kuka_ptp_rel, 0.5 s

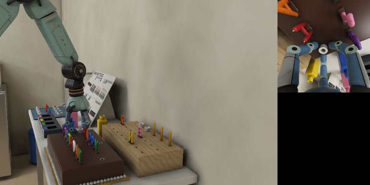R joints -20 27 120 -5 24 -94, 416 154 82, 10 3 -99, -47 88 -2, 31, tips 0 -25 146, 20 12 146, -20 11 146. Torso joints 315. Base. Camera 175 -924 433, 42 89 -17, 91 -42 2

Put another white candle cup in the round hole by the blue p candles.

PTP_REL {A1 -0.10, A2 -3.56, A3 -0.40, A4 0.58, A5 3.95, A6 -0.55}
GRIP(34.1)
